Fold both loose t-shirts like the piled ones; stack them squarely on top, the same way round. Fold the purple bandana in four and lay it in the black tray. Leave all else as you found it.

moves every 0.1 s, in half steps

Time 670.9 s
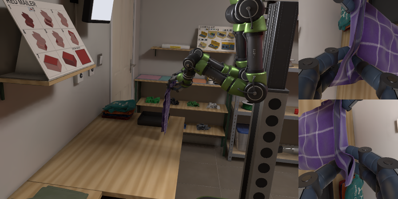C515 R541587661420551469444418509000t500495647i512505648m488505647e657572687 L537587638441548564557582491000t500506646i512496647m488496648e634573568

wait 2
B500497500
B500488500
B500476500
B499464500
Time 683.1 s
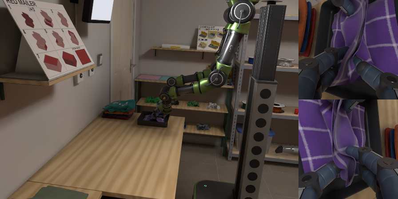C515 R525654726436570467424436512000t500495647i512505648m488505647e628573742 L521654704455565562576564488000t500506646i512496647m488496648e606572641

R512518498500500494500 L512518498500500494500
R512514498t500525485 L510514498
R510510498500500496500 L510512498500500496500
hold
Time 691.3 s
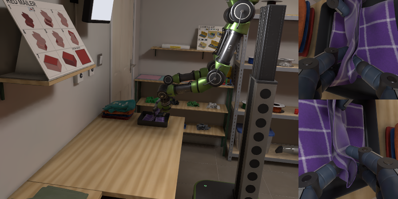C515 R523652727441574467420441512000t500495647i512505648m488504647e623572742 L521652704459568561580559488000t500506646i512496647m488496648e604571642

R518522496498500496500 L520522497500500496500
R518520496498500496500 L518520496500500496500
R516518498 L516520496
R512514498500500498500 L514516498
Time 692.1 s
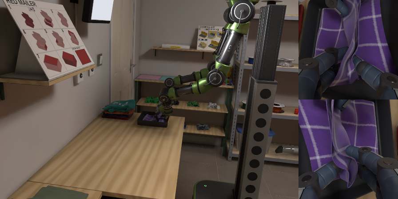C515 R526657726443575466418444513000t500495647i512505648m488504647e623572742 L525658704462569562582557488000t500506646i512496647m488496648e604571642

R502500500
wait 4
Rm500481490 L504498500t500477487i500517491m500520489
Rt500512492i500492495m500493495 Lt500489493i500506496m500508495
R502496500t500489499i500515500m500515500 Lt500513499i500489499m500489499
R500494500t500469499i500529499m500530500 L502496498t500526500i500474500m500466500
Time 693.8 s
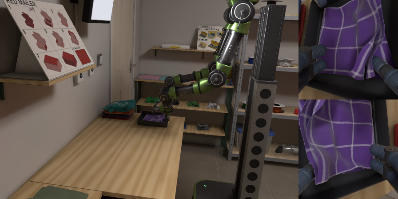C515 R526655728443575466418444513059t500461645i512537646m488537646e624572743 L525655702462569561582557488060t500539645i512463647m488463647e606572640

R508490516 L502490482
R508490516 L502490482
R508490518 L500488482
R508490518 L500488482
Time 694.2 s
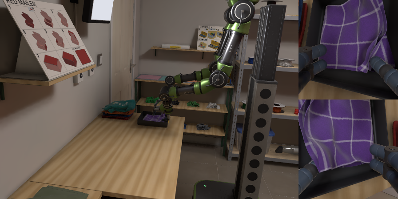C515 R527654731443575466418444513059t500461645i512537646m488537646e626573743 L525654699462569562582557488060t500539645i512463647m488463647e607572639

R506488518 L501490480
R506488518 L501490480
R506488518 L501488480
R508488518 L501488480
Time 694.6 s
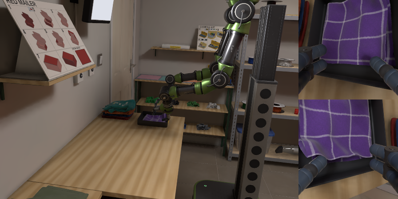C515 R528652734443575466418444513059t500461645i512537646m488537646e627573743 L525652696462569562582557488060t500539645i512463647m488463647e608573638

R508488518 L501486480
R508486518 L501486480
R508486518 L503486480
R510484518 L503484480
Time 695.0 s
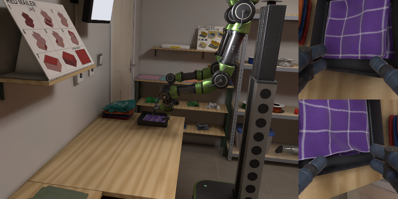C515 R529650737443575466418444513059t500461645i512537646m488537646e628573744 L525650693462569562582557488060t500539645i512463647m488463647e610573637

R512484516 L505484480
R514482516 L507482480
R514482516 L511482480
R516480514 L511482480
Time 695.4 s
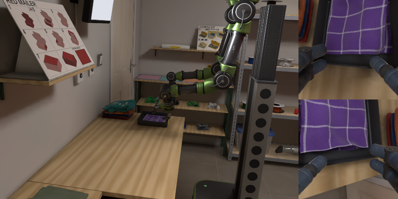C515 R531648739443575466418444513059t500461645i512537646m488537646e630573744 L525648690462569562582557488060t500539645i512463647m488463647e612573636

R516480512 L510480482
R516478512 L510478484
R514474512 L510474484
R514472512 L510472484
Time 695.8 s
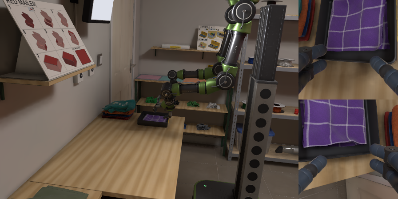C515 R533644742443575466418444513059t500461645i512537646m488537646e633574744 L527645687462569561581557488060t500539645i512463647m488463647e615574635

R514468510 L510470484
R514468508 L510468486
R514464508 L510464488
R512464506 L510464490
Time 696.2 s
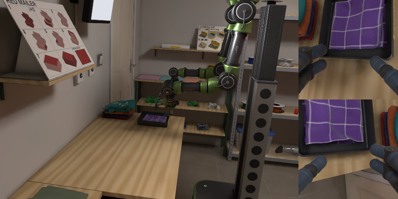C515 R535639743443575466418444513059t500461645i512537646m488537646e635574743 L528640685462569561581557488060t500539645i512463647m488463647e618574634

R510474506 L508472492
R506484502
hold
hold
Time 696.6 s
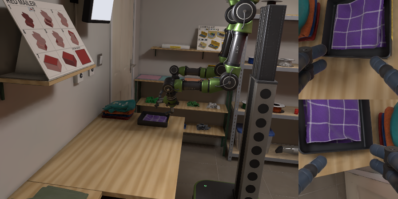C515 R536636744443575466418444513059t500461645i512537646m488537646e636574743 L529637684462569561582557488060t500539645i512463647m488463647e619574634

hold
R496494500502500500500t500504500i500496500m500496500 L502494496500500502500t500504500i500496500m500495500
R490486502502502502500t500512500i500488500m500488500 L504488494500500504500t500512500i500487500m500487500
R482476506506504504500t500512500i500488500m500488500 L508482488498498508500t500520500i500479500m500479500
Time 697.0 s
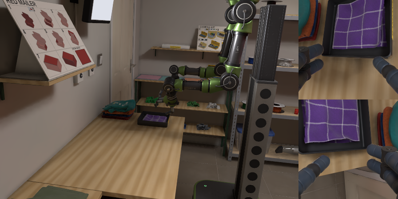C515 R535635744443575467419443513045t500468646i512531647m488531647e636574743 L529636683461569561581557488075t500547645i512455647m488455647e620574634

R474466507508506504500t500512500i500488500m500488500 L510474484498498510500t500521500i500479500m500476500
R464458509510508506500t500512500i500488500m500488500 L513468478498496514500t500524500i500475499m500478500
R456452511510508508500t500506500i500495500m500495500 L513462476498496516500t500517500m500487500
R452450511512508508500t500506498i500495499m500495499 L515460472498496516500m500491499
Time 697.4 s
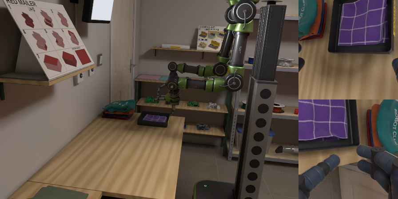C515 R529629746439575473421440513023t500480645i512520647m488520647e634574744 L530631680455566560577563488126t500573646i512427646m488430647e626575632

R448450511512510508500t500503500i500497500m500497500 L515458472498496516500t500503500
R446452511512510508500t500504499i500497499m500496499 L515460472498496516500t500501500m500497500
R444454512510510508500t500511496i500491497m500491497 L517460472498494516500
R444456510510508508500t500500501i500499500m500499500 L515460472498494516500
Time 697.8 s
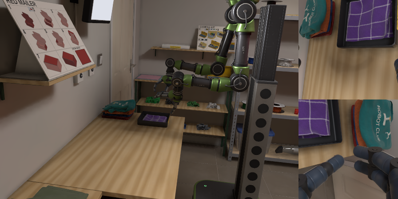C515 R520622748435573481424436513008t500488643i512514645m488513645e628573744 L532624676448563557572569489126t500575646i512426646m488425647e633574631

R442458512510508506500t500505498i500495499m500495499 L517460470498494514500
R440462512510508506500t500496503i500501502m500501502 L517460470498496514500
R436464512510508506500t500503499i500499500m500498500 L517460470496496512500
R436468510510508504500t500496502i500503501m500502501 L517462470496496512500
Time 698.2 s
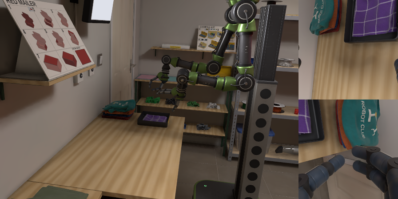C515 R510616750432572488427433513009t500487644i512513646m488513646e621571745 L535618671442560555567574489126t500575646i512426646m488426647e640574630

R434470510508508504500t500498501i500501501 L515462470496494510500
R434472510508508504500 L517464470498494510500
R432472512508508504500 L515464472498494510500
R432474510508506504500 L517466472496496510500
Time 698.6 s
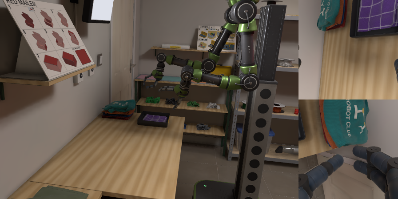C515 R499612752430571494429431513012t500485645i512515647m488514646e612568746 L537613667437558552563577490126t500575646i512426646m488426647e646573630

R434476510506506502500 L515466472496496508500
R432478510506506502500 L517468472496494508500
R432478512506506502500 L515468472498494508500
R432480512506506502500 L515470472498494508500
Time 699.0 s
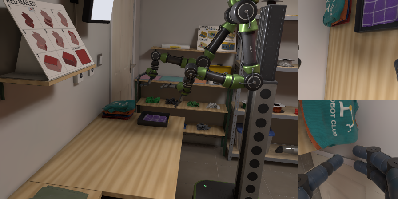C515 R488609754429570498430430513012t500485645i512515647m488514646e602564746 L539608662434556549560579490126t500575646i512426646m488426647e650572630

R432482512506506502500 L515470472496494506500
R430484512506506502500 L517472472
R432486510504506502500 L517472472496496504500
R436488510504504502500 L515476474498496504500
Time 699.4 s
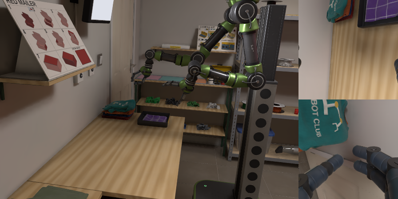C515 R476606756428570502431429513012t500485645i512515647m488514646e591557747 L541603658431556546558581490126t500575646i512426646m488426647e654571631

R442490508504504500500 L513478478498496504500
R454494507 L510482482498496502500
R466494505 L508486488498496502500
R482496504 L506492492
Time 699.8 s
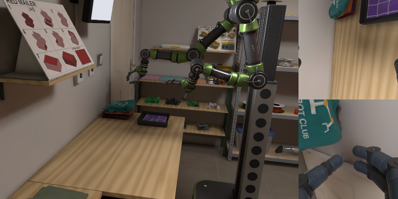C515 R469606757428570504431429513012t500485645i512515647m488514646e583551747 L542601655429555544558581490126t500575646i512426646m488426647e657570632

R492496502
hold
L502498500
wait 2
R502502500 L502502500
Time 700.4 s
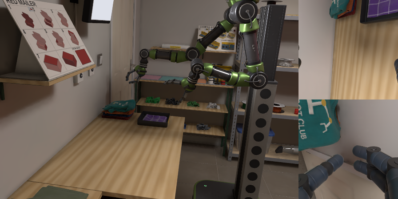C515 R468606757428570505431429513012t500485645i512515647m488514646e582549748 L542600655429555544557581491126t500575646i512426646m488426647e657570632

R502514500e498512500 L502514500e496516500
R502530500e498530500 L502530500e496534500
R502550500e498546500 L502550500e498550500
R502564500e498554500 L502564500e498556500
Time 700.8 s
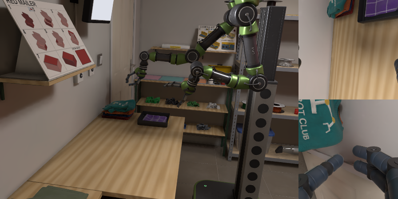C515 R468611757428570505431429513012t500485645i512515647m488514646e582553748 L542606655429555544557581491126t500575646i512426646m488426647e657573632

R502566500e498556500 L502568500e498558500
R502564500e498556500 L502566500e498558500
R502558500e498556500 L504558500e498558500
R502556500e498556500 L504556500e498558500
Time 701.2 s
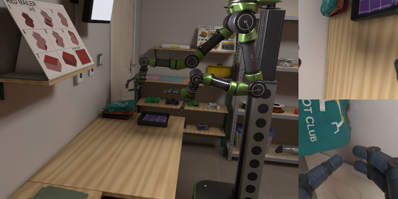C515 R468621757428570505431429513012t500485645i512515647m488514646e581562748 L542616655429555544557581491126t500575646i512426646m488426647e657583632

R502554500e498556500 L502554500e496560500
R502552500e498558500 L502554500e496560500
R502544498e500558500 L502544500e494560500
Re500542500 L502528500e494544500
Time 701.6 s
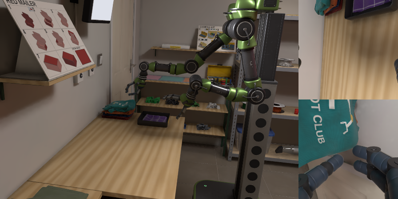C515 R468629757428570505431429513012t500485645i512515647m488514646e581571748 L542624655429555544557581491126t500575646i512426646m488426647e657592632

hold
R502502500
hold
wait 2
R502500500
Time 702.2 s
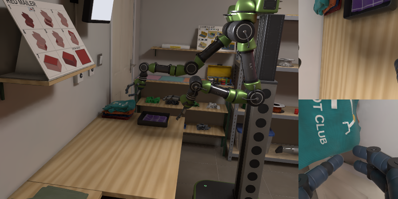C515 R468631757428570505431429513012t500485645i512515647m488514646e581574748 L542625655429555544557581491126t500575646i512426646m488426647e657595632

R502502500
R502504498
R502508498500502502500
R502510498
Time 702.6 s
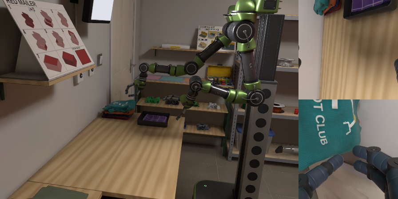C515 R468631757428569505432428513012t500485645i512515647m488514646e581574748 L542625655429555544557581491126t500575646i512426646m488426647e657595632

R502514498
R502514498
R502514498
R502514498
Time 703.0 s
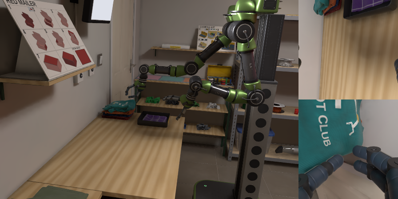C515 R468634757428569505432428514012t500485645i512515647m488514646e582575747 L542625655429555544557581491126t500575646i512426646m488426647e657595632

R502514498
R502514498
R502514498
R502514498
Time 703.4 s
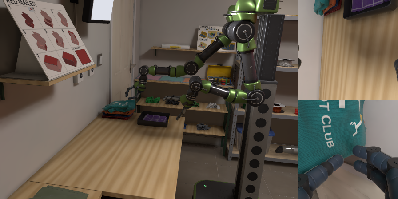C515 R467636756428569505432428514012t500485645i512515647m488514646e581574747 L542625655429555544557581491126t500575646i512426646m488426647e657595632

R502514500
R502514500
R502514500
R502514500
